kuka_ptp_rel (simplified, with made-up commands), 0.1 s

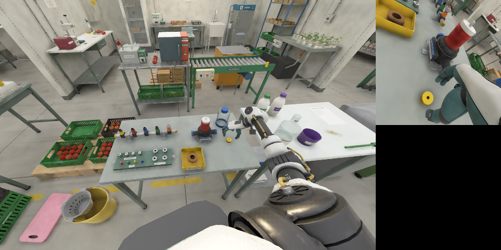R joints 20 46 66 76 -76 -66, 450 -498 28, 0 1 -100, 71 71 0, 61, tips 15 9 124, 24 85 126, 7 85 125, -10 40 66, -21 39 59. Torso joints 462. Base. Head -22 46. Camera 66 -36 685, 64 -26 -72, -38 -93 0

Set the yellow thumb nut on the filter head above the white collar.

PTP_REL {A1 0.12, A2 -0.56, A3 -0.92, A4 -0.35, A5 0.36, A6 -0.79}
GRIP(55.4)
SET_thumb({thumb_x -0.2, thumb_y 4.9, thumb_z 0.0})
SET_index({index_x 0.1, index_y -3.8, index_z 0.0})
SET_middle({middle_x 0.0, middle_y -4.9, middle_z 0.0})
